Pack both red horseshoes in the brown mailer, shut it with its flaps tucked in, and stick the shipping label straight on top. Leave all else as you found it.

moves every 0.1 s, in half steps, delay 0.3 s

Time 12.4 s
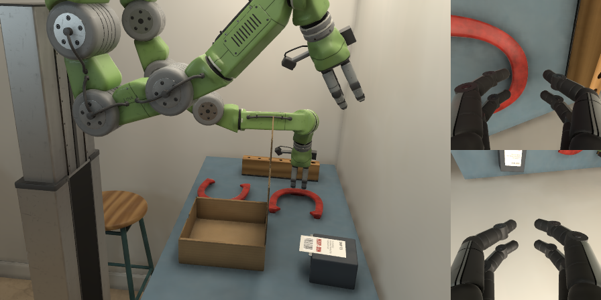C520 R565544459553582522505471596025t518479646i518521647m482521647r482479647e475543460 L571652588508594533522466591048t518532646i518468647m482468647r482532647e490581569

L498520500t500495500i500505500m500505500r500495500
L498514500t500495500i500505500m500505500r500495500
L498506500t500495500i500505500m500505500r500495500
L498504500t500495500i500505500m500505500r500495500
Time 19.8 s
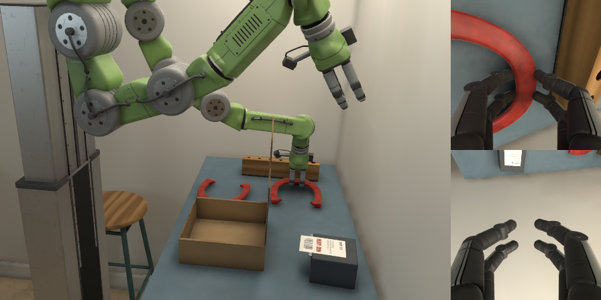C520 R565544460553582522505471596025t518479646i518521647m482521647r482479647e475543460 L572658605506593535516464592023t519518645i518479646m482479646r482518645e494579575

hold
hold
hold
hold
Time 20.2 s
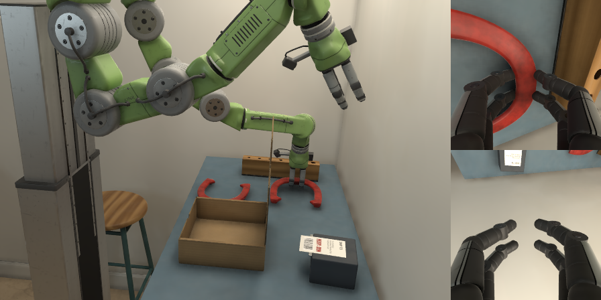C520 R566544460553582522505471596025t518479646i518521647m482521647r482479647e475543460 L572657605506594535516465592023t518518645i518479646m482479646r482518645e493579575

L496488497494500501500
L497488495i500541475r500465482
hold
hold
hold
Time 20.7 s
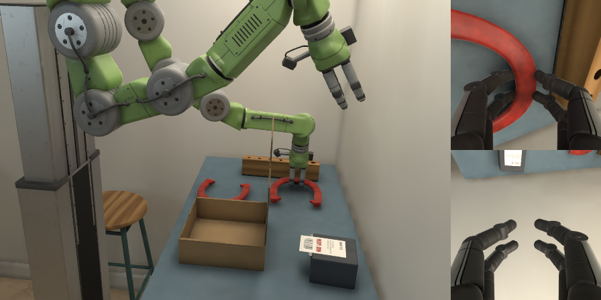C520 R565544460553582522505471596025t518479646i518521647m482521647r482479647e475543460 L572657604506594534516466593023t518518645i518479646m482479646r482518645e493579575

L498478498
L496464497
L496444497
L495434497
L498426500
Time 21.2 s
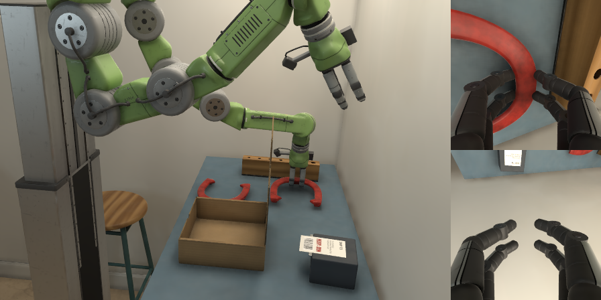C520 R566544460553582522505471596025t518479646i518521647m482521647r482479647e475543460 L573654604506594534516466592023t518518645i518479646m482479646r482518645e493579575

L498426500
L496432497
L498442498t500475489m500541474r500466483
L496466497i500542473
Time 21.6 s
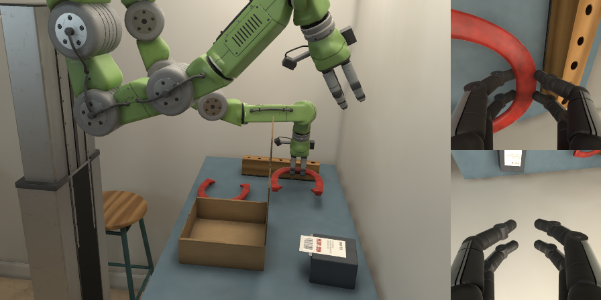C520 R565544460553582522505471596025t518479646i518521647m482521647r482479647e475543460 L572643604506594534516466592023t518518645i518479646m482479646r482518645e491578575

hold
L496490499
L498490500i500541474
B499500500
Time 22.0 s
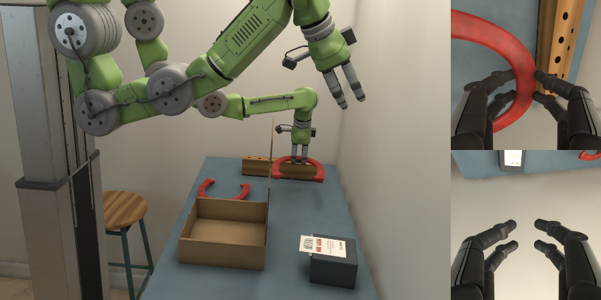C520 R565544460553582522505471596025t518479646i518521647m482521647r482479647e475543460 L572635604506594534516466593023t519519645i518479646m482479646r482518645e491576575

B492498500
B478496500
B463493499
B451491499
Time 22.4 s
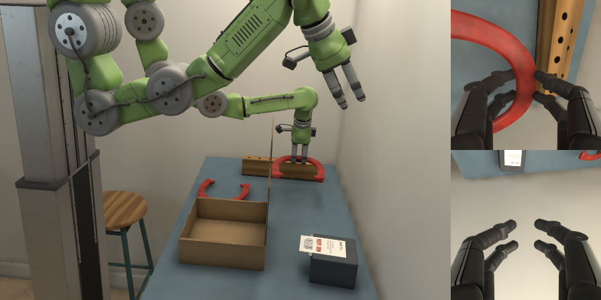C520 R565545460553582522505471596025t518479646i518521647m482521647r482479647e474543460 L572635604505594534516466593023t519518645i518479646m482479646r482518645e490576575

B444490499
B442490499
B448490499
Lt500476489i500542473m500542473r500466484 B458492499
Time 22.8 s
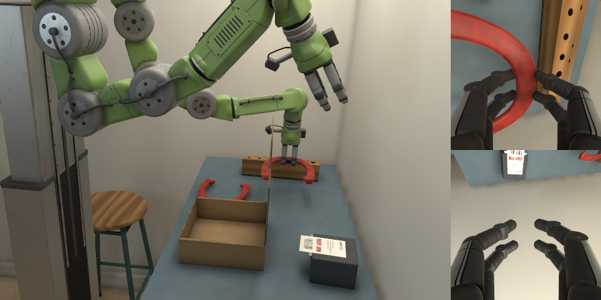C520 R549544459553582521506471596025t518479646i518521647m482521647r482479647e454543459 L556635604506594534516466593023t519518645i518479646m482479646r482518645e470577574

B472495500
B488498500
hold
hold
